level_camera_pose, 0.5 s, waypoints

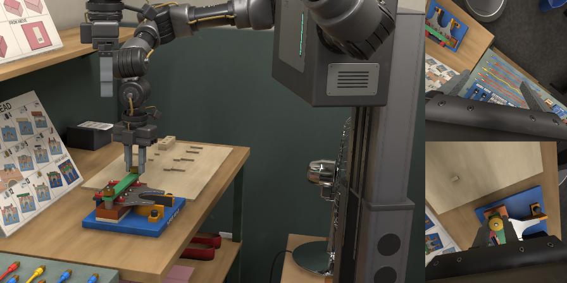R -193 565 1671, 0 100 0, 93 0 -38, 27. L -193 243 1210, 0 100 0, 16 0 -99, 110. Base. Camera 665, 1 28 96, 100 -3 0
R452641668500600500593500462027 L452561552500600500516500401110 B500500500

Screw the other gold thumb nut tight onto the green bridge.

R452641668500600500593500463040 L452561553
